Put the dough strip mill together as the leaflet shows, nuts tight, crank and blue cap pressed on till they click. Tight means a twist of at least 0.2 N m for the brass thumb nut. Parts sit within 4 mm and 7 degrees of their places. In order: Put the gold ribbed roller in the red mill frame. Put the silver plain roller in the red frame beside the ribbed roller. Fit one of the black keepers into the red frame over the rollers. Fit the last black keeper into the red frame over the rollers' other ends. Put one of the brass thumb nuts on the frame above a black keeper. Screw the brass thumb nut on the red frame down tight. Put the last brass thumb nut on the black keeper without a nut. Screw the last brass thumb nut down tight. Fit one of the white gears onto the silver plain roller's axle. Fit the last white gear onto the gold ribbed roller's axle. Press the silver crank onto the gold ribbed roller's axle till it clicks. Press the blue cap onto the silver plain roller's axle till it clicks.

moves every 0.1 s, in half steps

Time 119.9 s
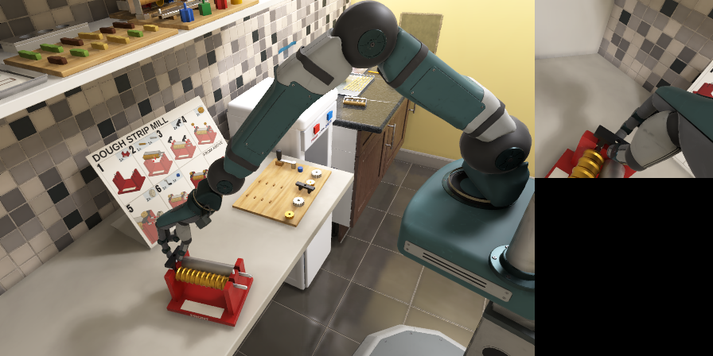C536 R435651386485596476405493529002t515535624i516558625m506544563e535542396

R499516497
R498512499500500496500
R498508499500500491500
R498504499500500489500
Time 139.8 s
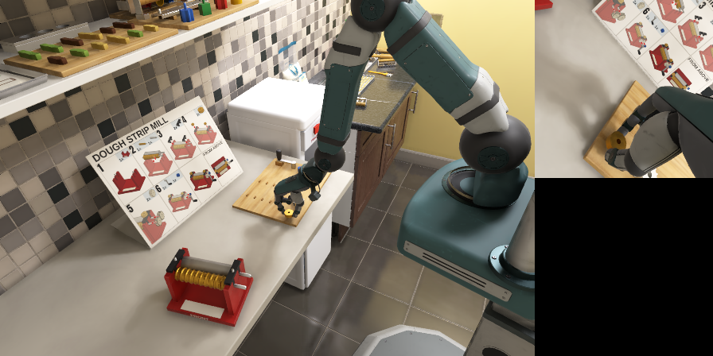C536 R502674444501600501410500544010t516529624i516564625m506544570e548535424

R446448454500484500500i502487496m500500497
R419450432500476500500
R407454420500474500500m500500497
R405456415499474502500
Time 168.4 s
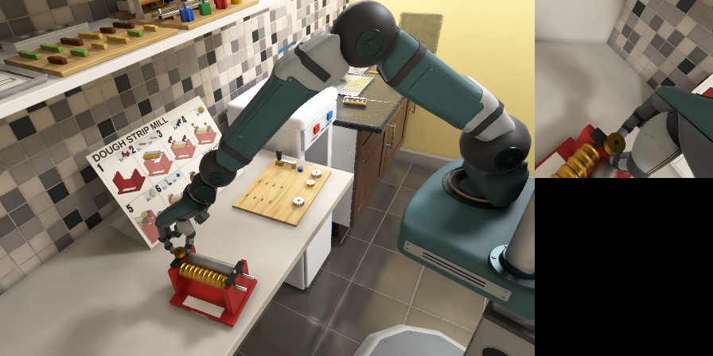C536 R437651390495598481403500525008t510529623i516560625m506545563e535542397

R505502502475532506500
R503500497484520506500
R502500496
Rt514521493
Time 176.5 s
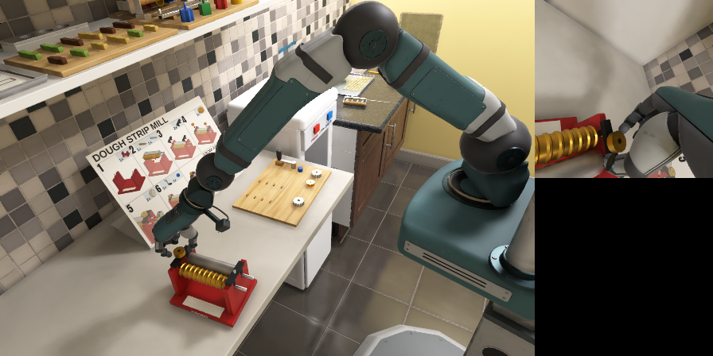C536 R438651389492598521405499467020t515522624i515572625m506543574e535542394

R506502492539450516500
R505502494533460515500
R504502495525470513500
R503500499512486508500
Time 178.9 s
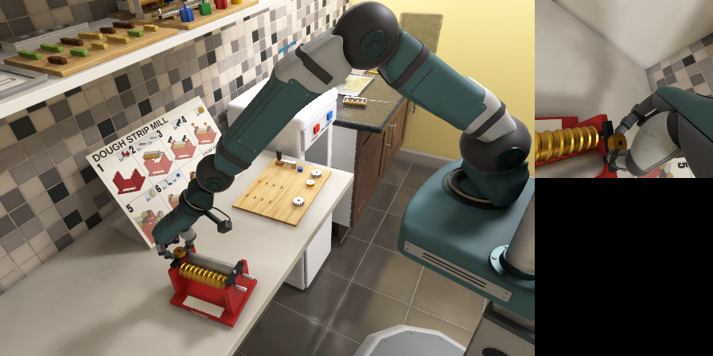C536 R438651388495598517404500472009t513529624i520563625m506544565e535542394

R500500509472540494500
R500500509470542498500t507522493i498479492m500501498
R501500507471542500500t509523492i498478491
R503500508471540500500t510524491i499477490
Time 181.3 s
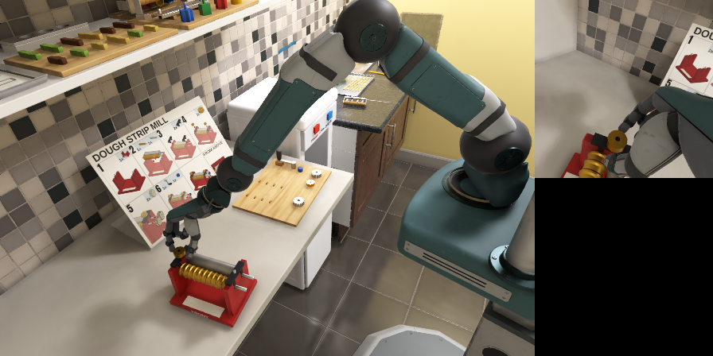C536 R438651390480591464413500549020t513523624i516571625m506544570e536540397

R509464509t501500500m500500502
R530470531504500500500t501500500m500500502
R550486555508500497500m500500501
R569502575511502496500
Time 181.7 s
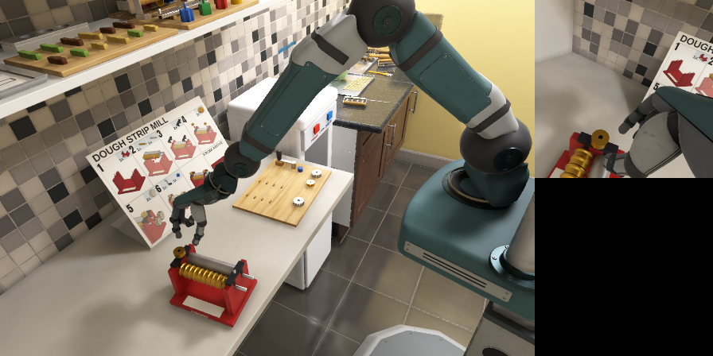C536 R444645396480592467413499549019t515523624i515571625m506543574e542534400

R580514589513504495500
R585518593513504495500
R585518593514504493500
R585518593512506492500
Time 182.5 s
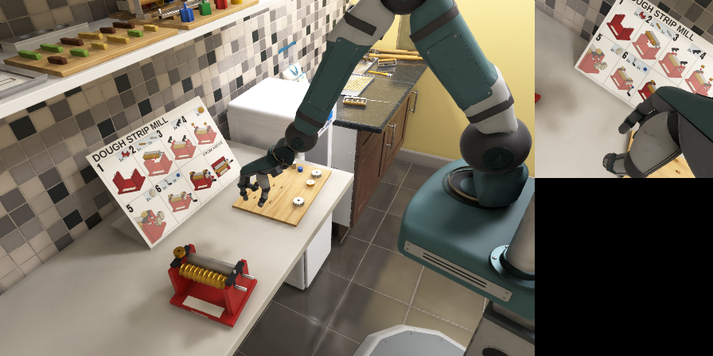C536 R480653436486598486418497557019t515523624i515571625m506543574e555526414

R583522597511512490500
R585522598511512490500
R585524598511512490500
R585524598509514489500
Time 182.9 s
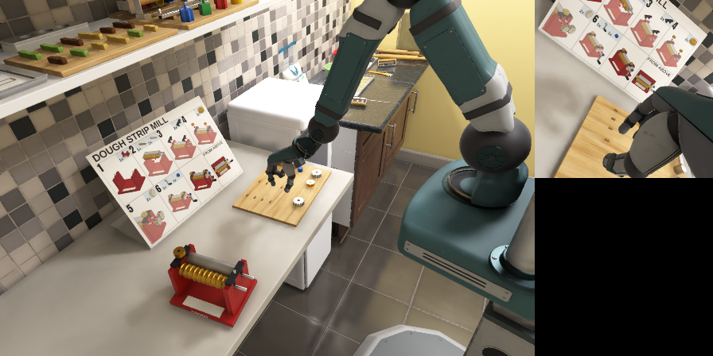C536 R498658456492600494423498563019t515523624i515571625m506543574e559527423

R586526596509514489500
R586526596509514489500
R577528588507512490500
R555532567506508492500
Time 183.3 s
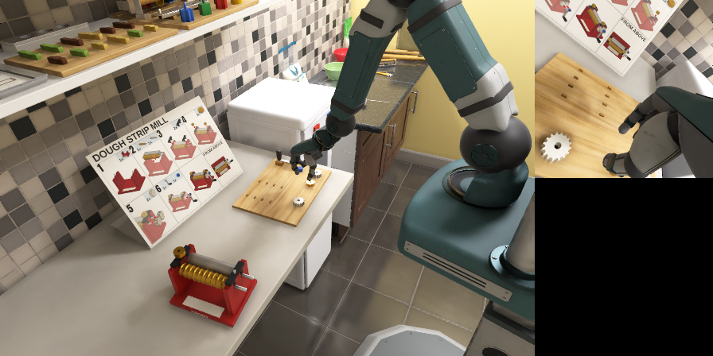C536 R514663473498600500428499570019t515523624i515571625m506543574e563529434

R536530543502506495500
R517518521
hold
hold
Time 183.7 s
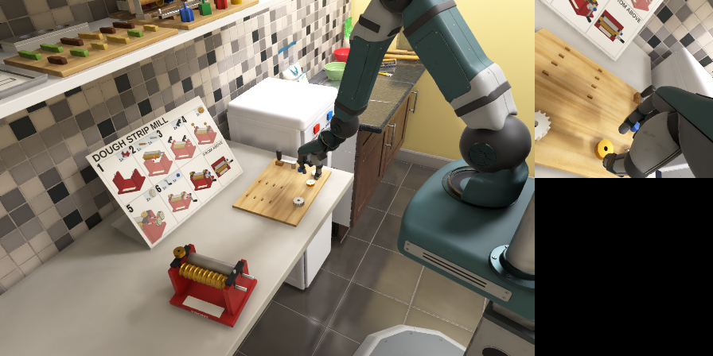C536 R520668480502600501431501572019t515523624i515571625m506543574e563532439

hold
R502520501t500502500i500499500
R504540502t501506499i501495499m500500499
R502542501t500502500i500499500m500501500
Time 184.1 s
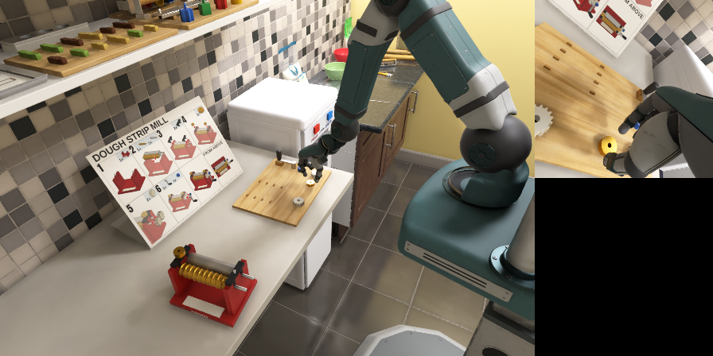C536 R521671480502600501431500572018t515524624i515571625m506543574e561535441

R502532501t500498500m500500501
R501516498m500500501
R500504500
hold
hold
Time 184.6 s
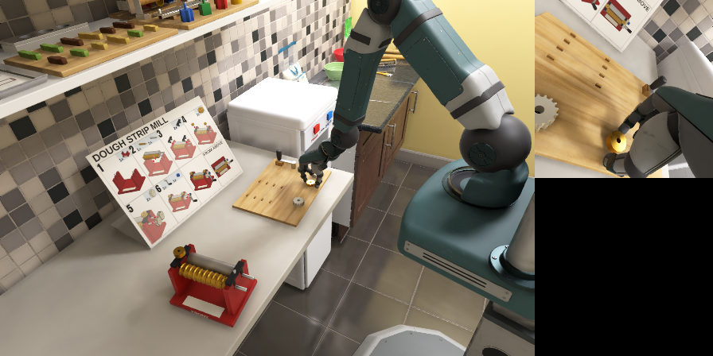C536 R521676480502600501431500572019t515523624i515570625m506543574e558539444

Rt500505500i499496500
R500500500
Ri500496500
Rt500504500i500495500
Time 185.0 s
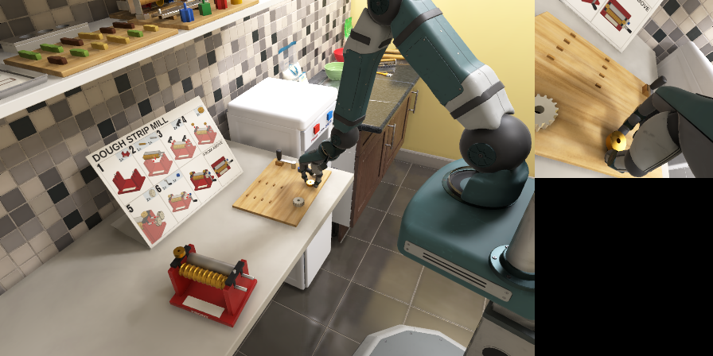C536 R521676480502600501431500572012t515528624i515567625m506543574e558539444

hold
Rt500501500i500498500
Rt501505498i501494498m500500498
Rt501511497i502490497m500500497
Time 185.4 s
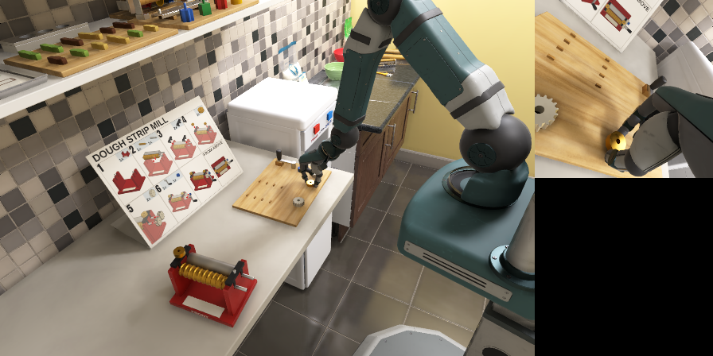C536 R521676480502600501431500572011t515528624i515564625m506543573e558539444

R500496500t501512496i502489496m500500497
R499478497t501513497i502488497m500500497
R495460487500496500500m500500497
R479454455500488500500t501512497m500500497
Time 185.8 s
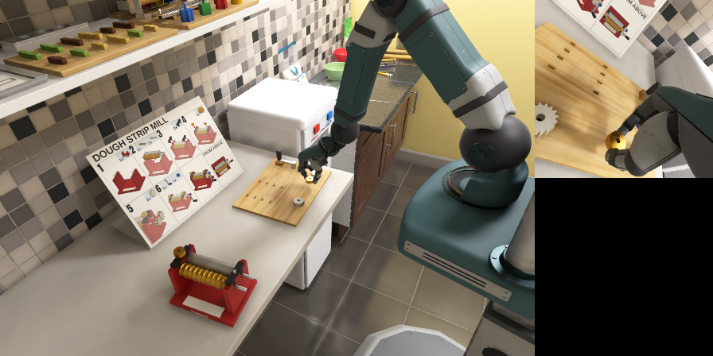C536 R520670478502600501429500571010t515529624i516564625m506544569e560535441

R462456419500478500500m500500497
R450462396500472500500
R444466387500468500500m500500497
R442468381500466500500
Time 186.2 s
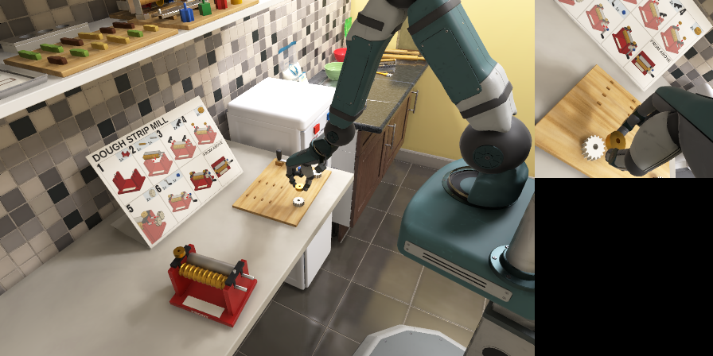C536 R509662456502600503416500554010t515529624i516564625m507544566e560528427

R441468379497466501500m500500497
R441470379497466501500
R440470376498466499500
R440470376497466501500m500501499
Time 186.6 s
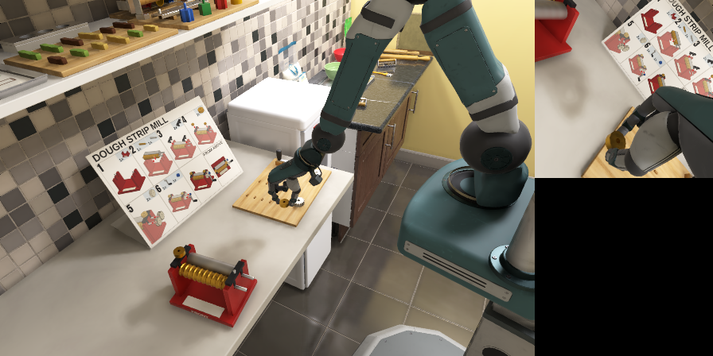C536 R497656432501600503405500531010t515529624i516564625m507544564e560523414

R439470373499466502500
R439472373499466502500
R441474374498468499500
R442474372498468499500
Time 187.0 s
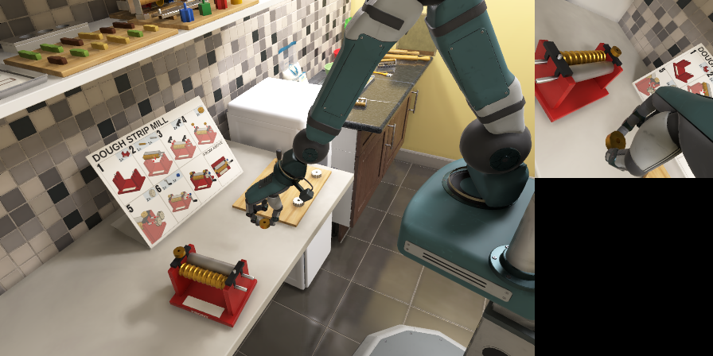C536 R485650406501600503400501507010t515529624i516564625m507545563e560522403

R442474372499470502500
R443476375499472502500
R446480381498474499500
R458494404498482499500
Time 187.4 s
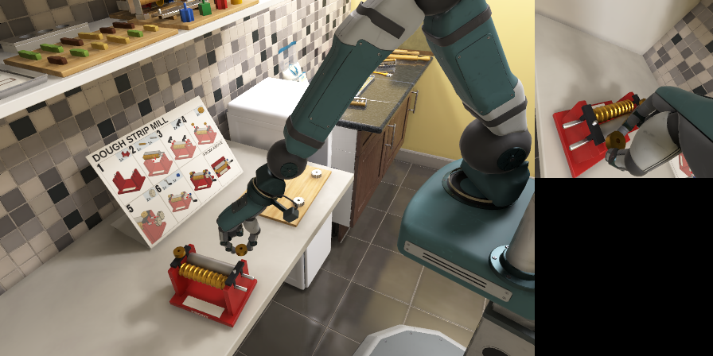C536 R474645384500600503401501489010t515529624i516564625m507545563e557523394

R472510432497488501500
R486510463499494502500
hold
hold
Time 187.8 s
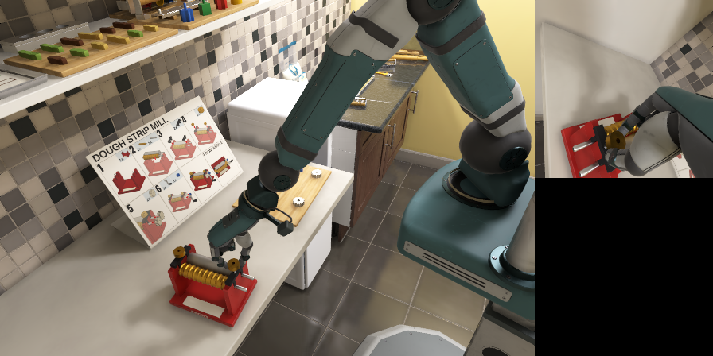C536 R471647375500600502401500483010t515529624i516564625m507545563e553525391

Rt502512497i501488496
R498500499
R498500499500500500500
R500504500
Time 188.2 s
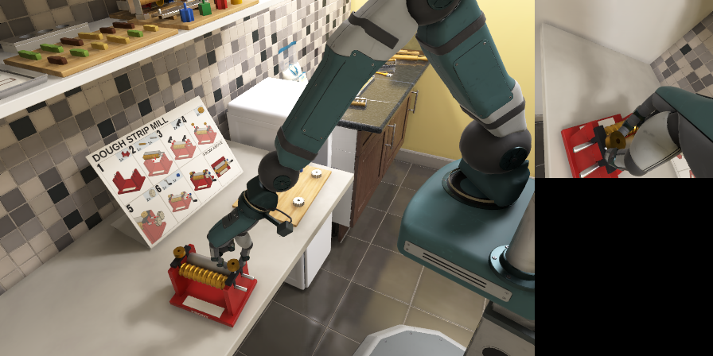C536 R470647375500600502401500483010t516529624i515564625m507545563e553525390

R499510502499502502500
R497514503
R497514501
R500510500
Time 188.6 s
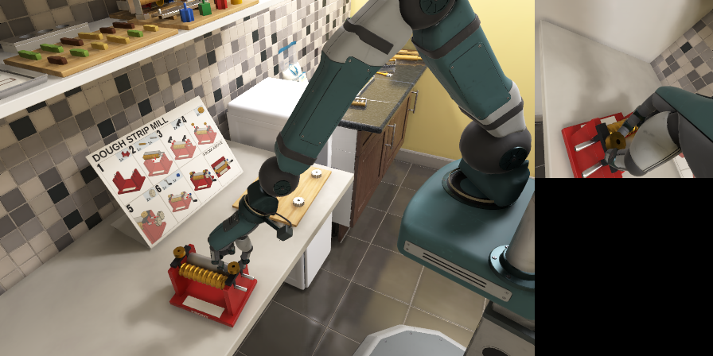C536 R470650375499600502401499484011t515529624i515563625m507545563e551527390

R500504500
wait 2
Rt501506499i501495499
Rt499500500i500500501
Rt500498500i500502500
Rt500496500i500504500
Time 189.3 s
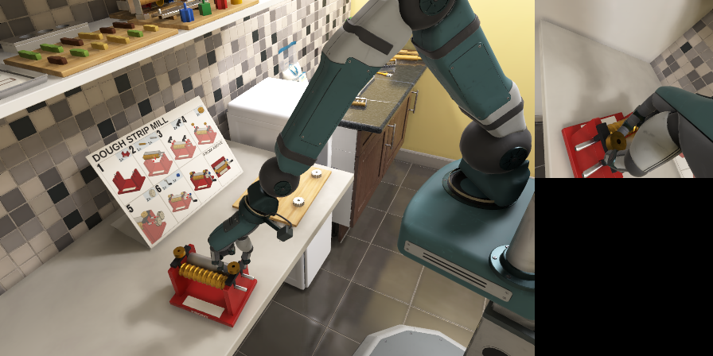C536 R470650375499600502401499484013t515527624i515565626m507545563e551527390

Rt500493500i500508500m500500502
Rt500493500m500500506
Rt500496500
Rm500500506
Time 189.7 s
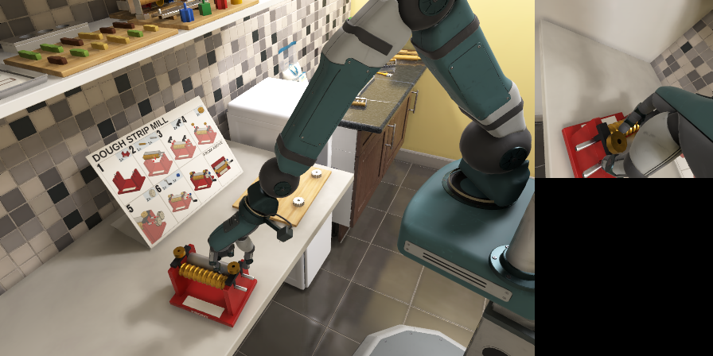C536 R470650375499600502401499484024t515520624i515573626m507544568e551527390

Rm500499505
Rm500499505
R507498519498506499500m500500502
R519496550498512499500m500500502
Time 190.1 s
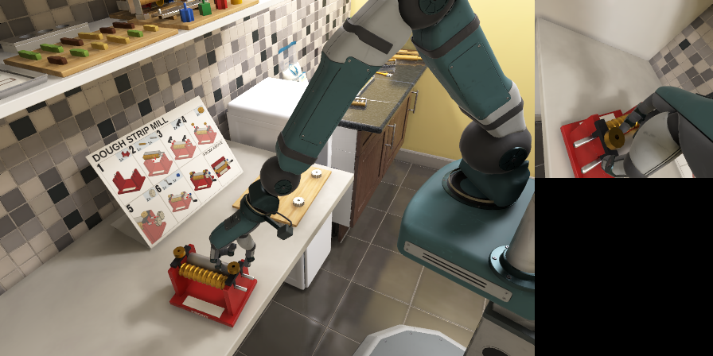C536 R471650378499600501401500487024t515520624i515573626m507544573e551527391

R531496552500512500500
R542498519500504500500
R539500482501496498500
R530500463499492497500
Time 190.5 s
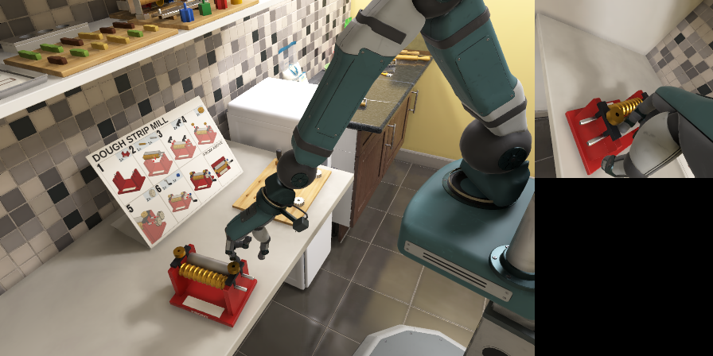C536 R479649380500600501401500488023t515520624i515573626m507543574e556524393

R518500455499490497500
R503500449498490499500
R487500450498492499500i501505500
R472502470
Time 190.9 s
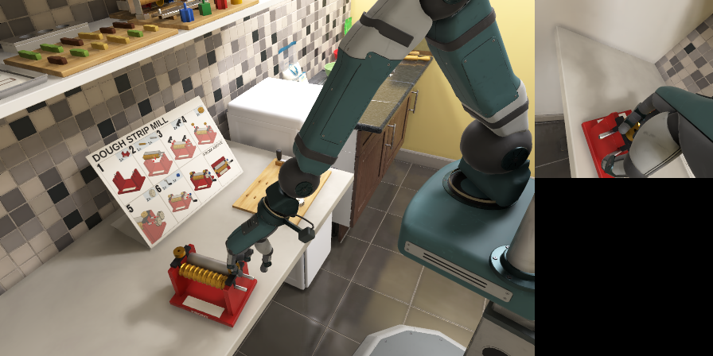C536 R479649371500600500402500483023t515520624i515573625m507543575e556524389

R470500499500500500500i500503500
R474500528500506500500i500500501
R485500544500510500500i500499500
R498500554500512500500
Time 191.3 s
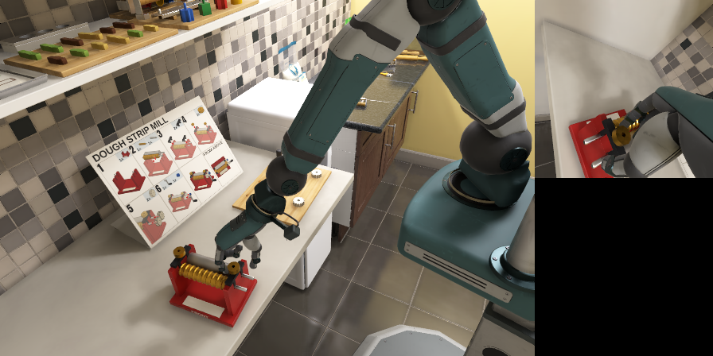C536 R474649376500600500401500487026t515520624i516579626m507543575e553525390

R513500548500510500500i498494499
R527500528i499493499
R529500500500500500500i500497500
R527500475500494500500i501500500
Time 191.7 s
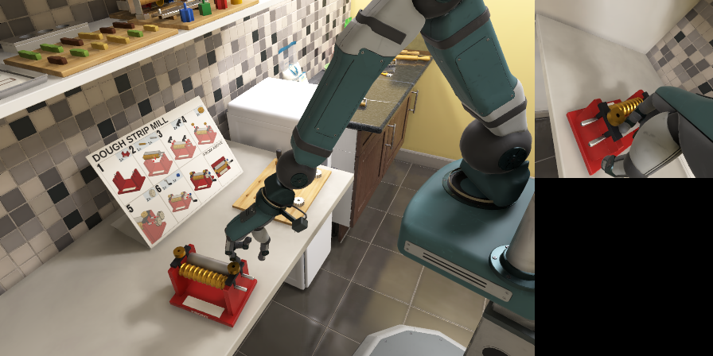C536 R479649380500600500401500490023t515520624i515572625m507543575e556524393

R518500460500490500500i500501500
R504500447500488500500
R487502450500490500500i501505501
R471502472501494498500
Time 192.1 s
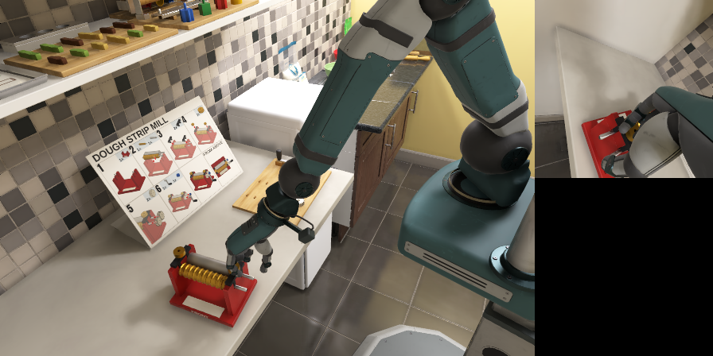C536 R479649371500600500402500483023t515520624i515573625m507543575e556524389

R471500502500500500500
R475500526500506500500i499500500
R485500544500510500500
R497500556500512500500i498498500
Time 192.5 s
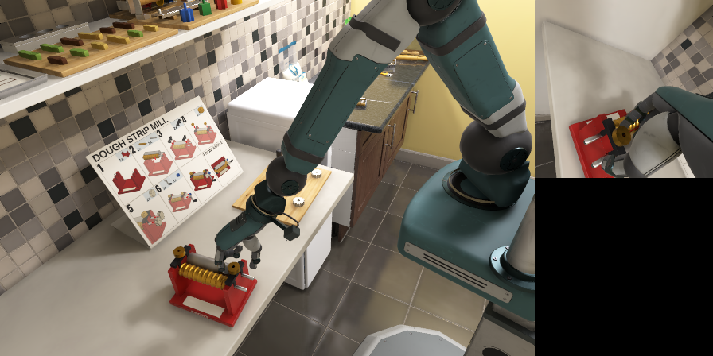C536 R474649376501600500401501487026t515520624i515579626m507543575e553525390

R514500550500510500500i499494499
R528500526i500493499
R529500498500500500500i500498500
R525500474500494500500
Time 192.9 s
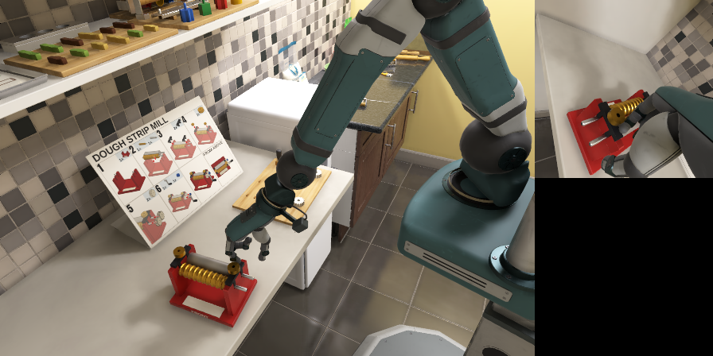C536 R479650380500600500401500489023t515520624i514573625m507543575e556524392

R516500459500490500500i500501500
R503500449500488500500
R487500452500490500500i501505501
R474502471i501506501
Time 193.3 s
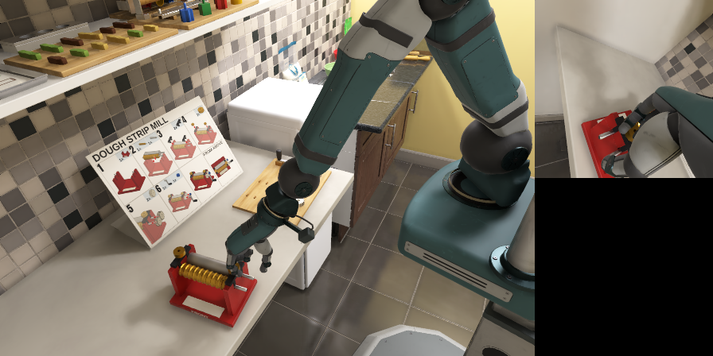C536 R479649371500600500402500482023t515520624i515573625m507543575e556524389

R471500500500500500500
R475498526500506500500i499500500
R483500543500510500500i499499500
R496502553500512500500
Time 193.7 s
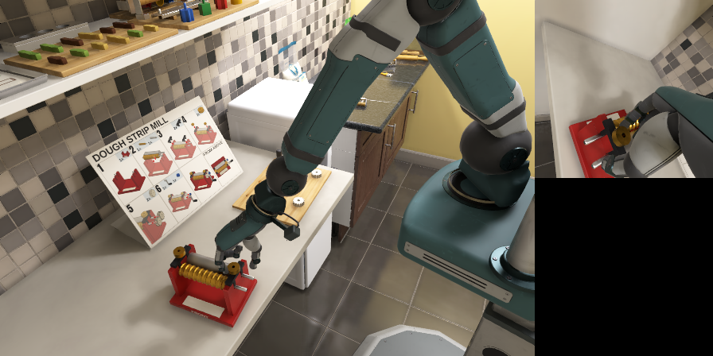C536 R474649375500600500401500486026t515520624i516578626m507543575e553525390

R514500550500510500500i499494499
R529500528i500493499
R529498500500500500500i500498500
R525500474500494500500
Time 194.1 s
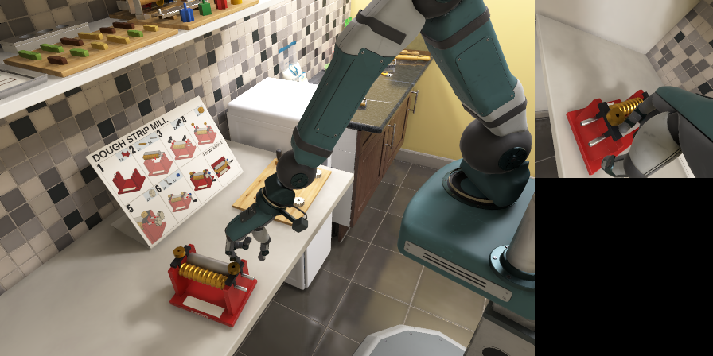C536 R479649380500600500401500489023t515520624i515573625m507543575e556524393

R516500459500490500500i500501500
R503500449500488500500
R487502450500490500500i501505501
R474502471
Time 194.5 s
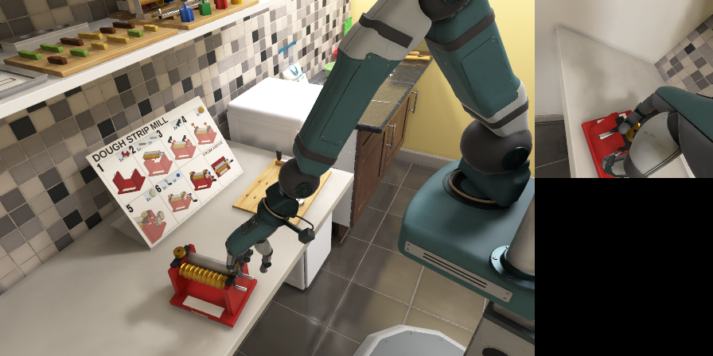C536 R479649372500600500401500483023t515520624i515572625m507543575e556524389

R471500500501500498500
R474500528500506500500i500500499
R485500544500510500500i500499500
R498500554500512500500
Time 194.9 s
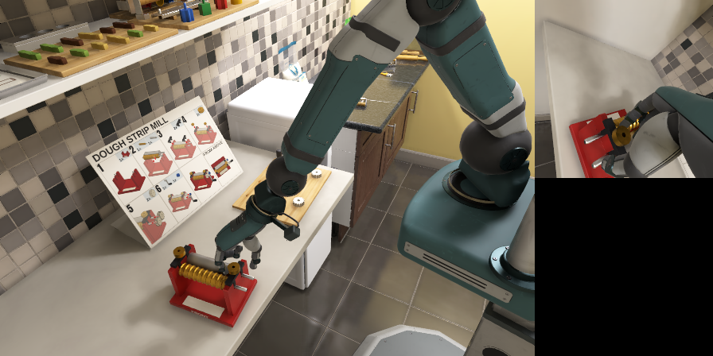C536 R474650376501600500401501487026t515520624i516579626m507543575e553526390

R514500550500510500500i498494499
R527500528i499492499
R529498498500500500500i500497500
R525500474500494500500i501500500
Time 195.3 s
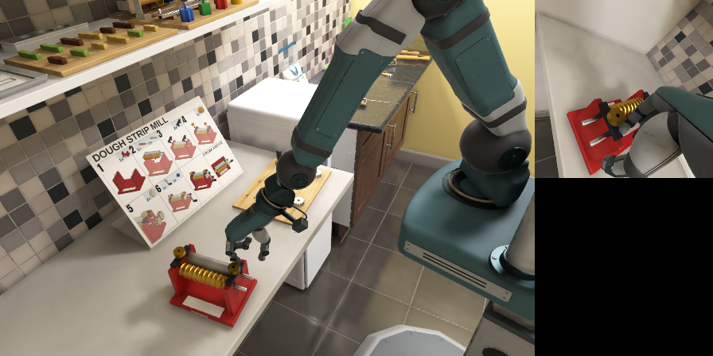C536 R479650380500600500401500489023t515520624i515572625m507543575e556524392

R516500459500490500500i500501500
R503500449500488500500
R487502452500490500500i500505501
R473502472i500506501
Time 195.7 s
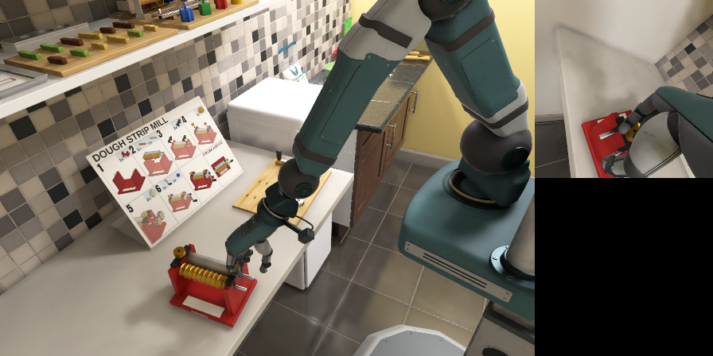C536 R479650371500600500402500482023t515520624i515573625m507543575e556524389

R471500500500502500500
R475500526500506500500i501500500
R485500544500510500500i500499500
R498500554500512500500
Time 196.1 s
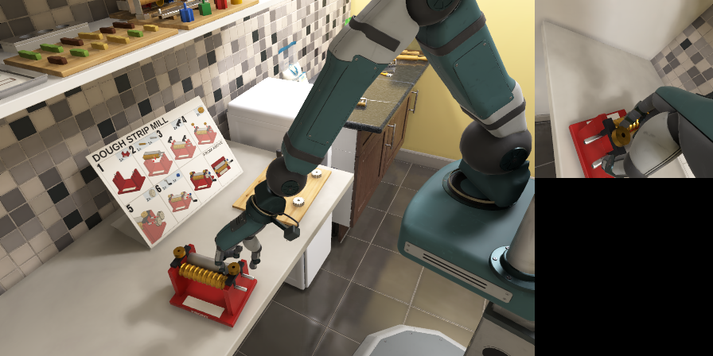C536 R474650376500600500401500487026t515520624i516579626m507543575e553526390

R515500549500510500500i498494499
R529500528i499493499
R529500500500500500500i500498500
R525500474500494500500
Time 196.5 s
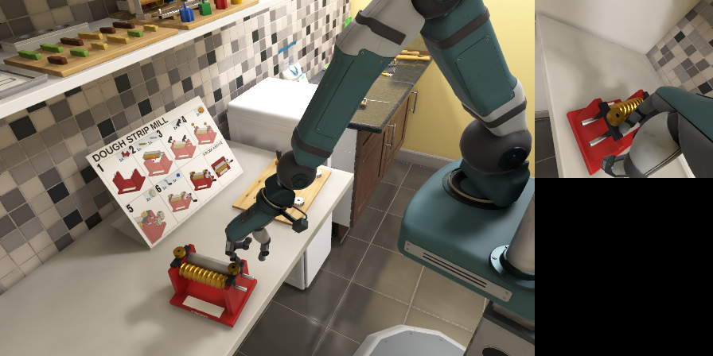C536 R479650380500600500401500490023t515520624i515573625m507543575e555524393

R516500459500490500500i500501500
R503500449500488500500
R487500452501490498500i501505501
R474502471501494498500i501506501
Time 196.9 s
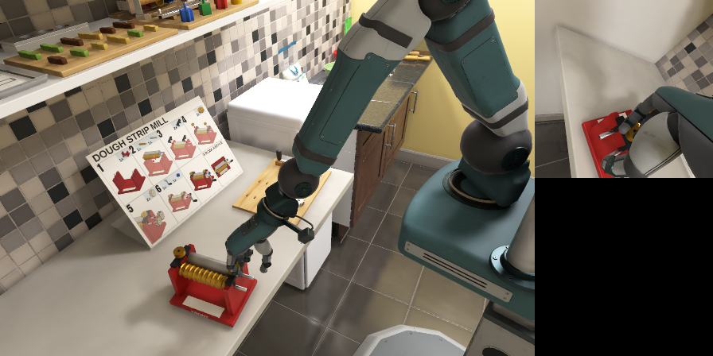C536 R480650372500600500401500483023t515520624i515572625m507543575e556524389

R471502500500500500500
R475500526499506502500i499500500
R481498531500508500500i499499500
R492500523
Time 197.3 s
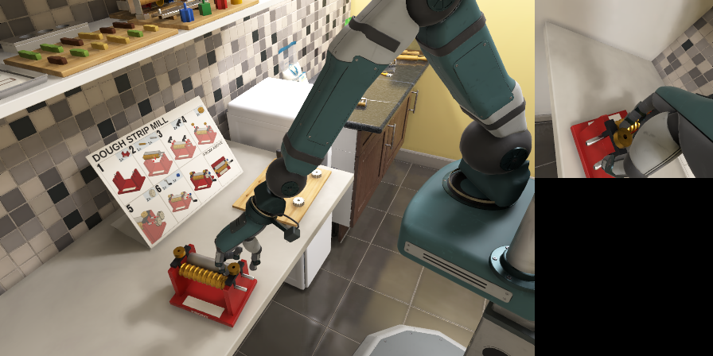C536 R474650375501600500401501486025t515520624i515577626m507543575e553526390

R501500513i499495499
Ri499494499
Ri500493499
Ri500492499
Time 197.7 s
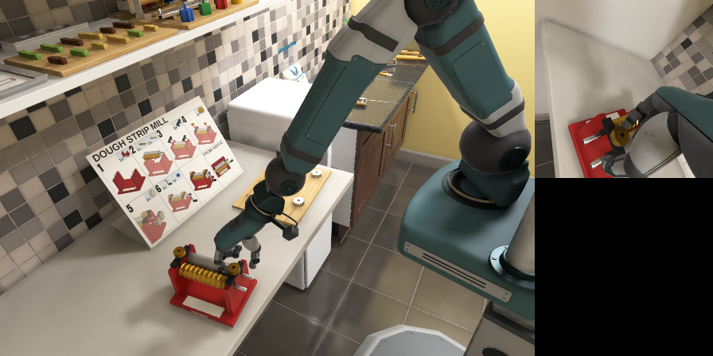C536 R473650375501600500401501486026t515520624i515578626m507543575e553526390

R503500512500502500500i500491499
R506500525500506500500
R512500532500508500500i501490499
R520500529500506500500
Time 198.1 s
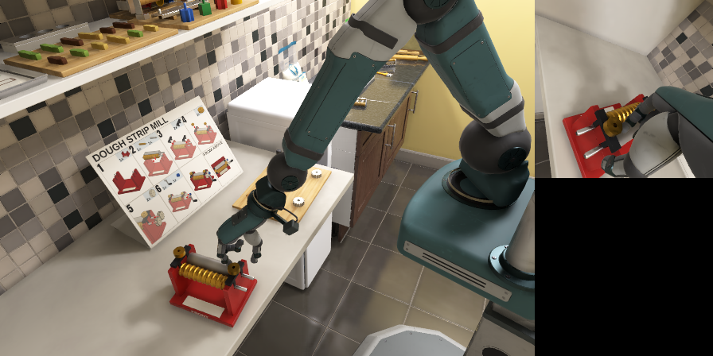C536 R475650380501600500401501490023t515520624i515571625m507543575e553525392

R525500513i501492499
R525498498500500500500i500501500
R524500487500496500500i500505501
R520500476500494500500
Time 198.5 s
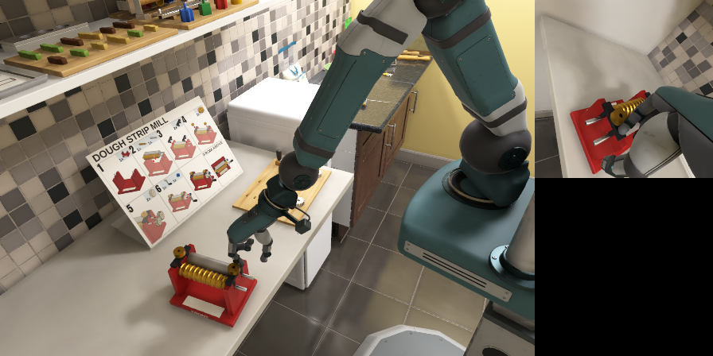C536 R480650379500600500401500488022t515520624i515570625m507543575e556524392

R512500468500492500500
R502500461500490500500i500504500
R491502463500492500500
R480502471500494500500i500506500
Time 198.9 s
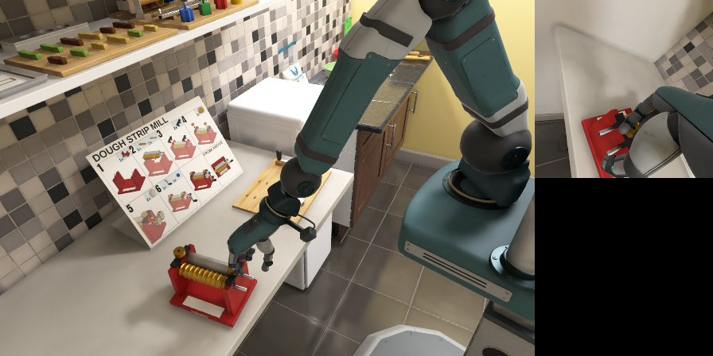C536 R480650372500600500401500483023t515520624i515573625m507543575e556524390

R476500485
R475500502500502500500i500502500
R476500515500504500500i500499500
R481500527500506500500
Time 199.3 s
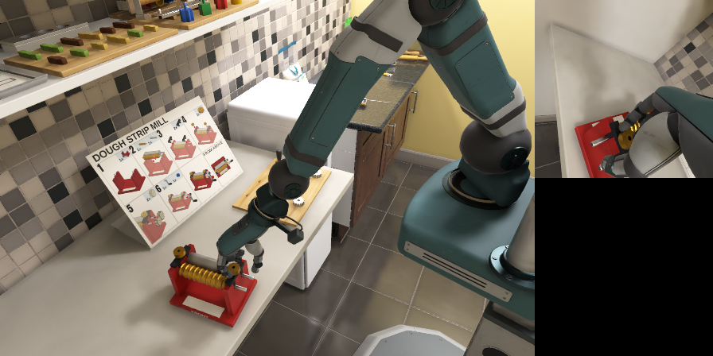C536 R475650372500600500401500483024t515520624i516574625m507543575e553526389

R489500534500508500500i499499500
R500500539500510500500i499497500
R511500538500508500500i499495500
R520500529500506500500i500494500
